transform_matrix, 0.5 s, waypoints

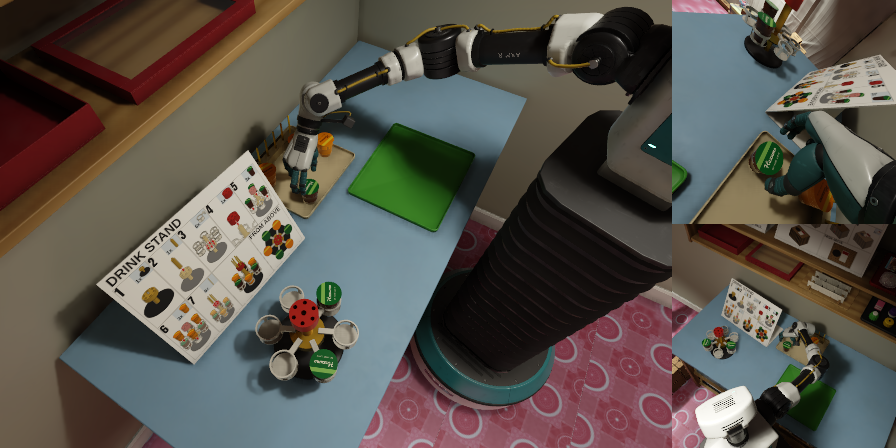R 349 -624 899, 0 0 -100, 92 39 0, 72, tips 15 3 124, 24 90 126, 6 91 125, -10 40 66, -22 39 59. Base. Camera 773 -82 1745, -38 -38 -84, -71 70 0
matrix: -0.391 0.920 -0.004 0.349 0.920 0.391 -0.001 -0.624 0.001 -0.004 -1.000 0.899; gripper: 0.072; thumb: 0.015 0.003 0.124; index: 0.024 0.090 0.126; middle: 0.006 0.091 0.125; ring: -0.010 0.040 0.066; little: -0.022 0.039 0.059
base: 0.000 0.000 0.000

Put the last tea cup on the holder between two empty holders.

matrix: -0.391 0.920 -0.004 0.349 0.920 0.391 -0.001 -0.620 0.001 -0.004 -1.000 0.879; gripper: 0.063; thumb: 0.015 0.008 0.124; index: 0.023 0.087 0.126; middle: 0.006 0.086 0.125; little: -0.021 0.040 0.059
